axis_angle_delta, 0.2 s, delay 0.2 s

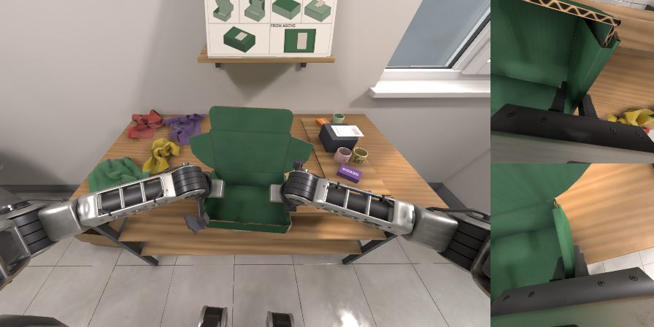R 429 -100 27, 40 0 -91, 0 -100 0, 9. L 432 139 47, 47 -1 -88, 2 100 0, 21. Base. Head 4 47. Camera 119 6 528, 68 5 -73, 7 -100 0

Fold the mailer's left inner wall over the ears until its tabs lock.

right position: 0.0 -0.2 -0.4; rotation: 0.03 -0.38 0.92 0.5; gripper: 0.6
left position: 0.6 0.2 -1.0; rotation: 0.95 0.27 0.12 0.4; gripper: 2.0
base: 0.0 0.0 0.0
head: 0.0 -0.1
